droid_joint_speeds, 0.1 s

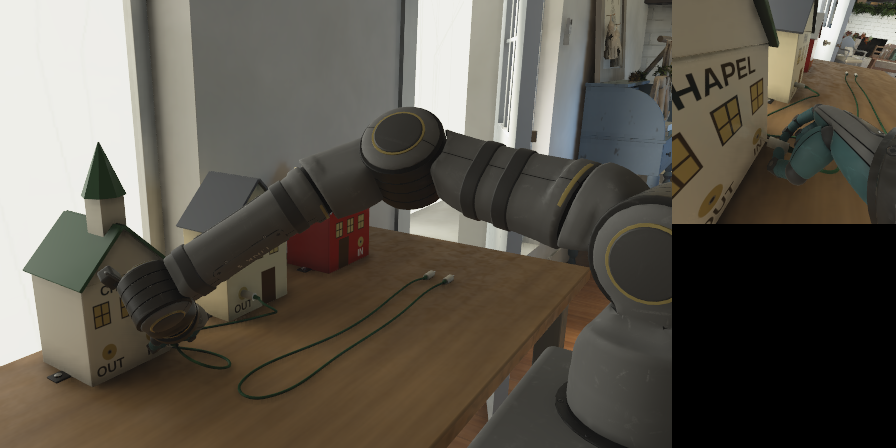R joints 9 74 48 72 71 -77 -7, 649 58 789, 62 -1 -79, -2 -100 0, 3, tips 15 26 90, 17 46 92, 6 38 53. Torso joints 506. Base. Camera 13 549 1181, 56 -79 -27, -82 -58 0

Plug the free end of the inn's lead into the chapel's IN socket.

[-0.02, 0.02, 0.00, -0.09, 0.01, 0.02, -0.05, 1.00, 0.000, 0.000, 0.000, 0.000, 0.000, 0.000, 0.000, 0.000, 0.000, 0.000, 0.000, 0.000, 0.00]
